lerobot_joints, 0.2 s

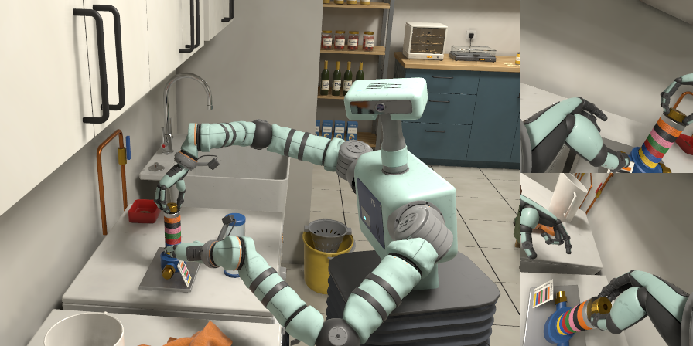R joints 98 55 -65 83 104 -81 51, 634 -121 199, -1 0 -100, 91 42 -1, 21, tips 13 21 104, 20 53 105, 5 55 106. L joints 54 36 -29 102 58 -53 102, 614 21 149, 14 -90 -40, -99 -15 0, 41, tips 13 -3 104, 12 -76 105, 5 -37 62. Torso joints 195. Base. Camera 642 1285 832, -16 -92 -36, -99 16 2
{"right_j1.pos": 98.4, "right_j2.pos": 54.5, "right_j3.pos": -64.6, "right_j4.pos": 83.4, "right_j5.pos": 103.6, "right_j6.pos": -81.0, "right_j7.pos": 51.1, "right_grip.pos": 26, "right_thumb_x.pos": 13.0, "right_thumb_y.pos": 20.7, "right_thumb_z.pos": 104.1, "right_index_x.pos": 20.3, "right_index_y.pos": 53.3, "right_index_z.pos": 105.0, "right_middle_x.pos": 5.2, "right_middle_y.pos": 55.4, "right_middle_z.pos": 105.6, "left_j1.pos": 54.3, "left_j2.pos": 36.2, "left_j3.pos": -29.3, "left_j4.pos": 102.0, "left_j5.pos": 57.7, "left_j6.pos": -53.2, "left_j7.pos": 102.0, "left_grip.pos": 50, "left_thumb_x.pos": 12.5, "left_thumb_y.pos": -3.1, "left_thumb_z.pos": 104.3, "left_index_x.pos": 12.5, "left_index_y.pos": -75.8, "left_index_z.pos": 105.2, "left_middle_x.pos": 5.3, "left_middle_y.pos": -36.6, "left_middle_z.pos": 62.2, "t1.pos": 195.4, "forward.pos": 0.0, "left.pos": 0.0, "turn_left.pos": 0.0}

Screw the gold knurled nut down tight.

{"right_j1.pos": 105.5, "right_j2.pos": 52.7, "right_j3.pos": -74.1, "right_j4.pos": 86.4, "right_j5.pos": 97.9, "right_j6.pos": -91.2, "right_j7.pos": 89.0, "right_grip.pos": 8, "right_thumb_x.pos": 13.9, "right_thumb_y.pos": 35.0, "right_thumb_z.pos": 100.3, "right_index_x.pos": 19.2, "right_index_y.pos": 44.5, "right_index_z.pos": 103.1, "right_middle_x.pos": 5.2, "right_middle_y.pos": 45.4, "right_middle_z.pos": 101.6, "left_j1.pos": 54.3, "left_j2.pos": 36.2, "left_j3.pos": -29.2, "left_j4.pos": 102.1, "left_j5.pos": 57.7, "left_j6.pos": -53.3, "left_j7.pos": 102.1, "left_grip.pos": 50, "left_thumb_x.pos": 12.5, "left_thumb_y.pos": -3.2, "left_thumb_z.pos": 104.4, "left_index_x.pos": 12.6, "left_index_y.pos": -75.5, "left_index_z.pos": 104.9, "left_middle_x.pos": 5.3, "left_middle_y.pos": -36.1, "left_middle_z.pos": 62.0, "t1.pos": 195.4, "forward.pos": -0.1, "left.pos": -0.1, "turn_left.pos": 0.0}
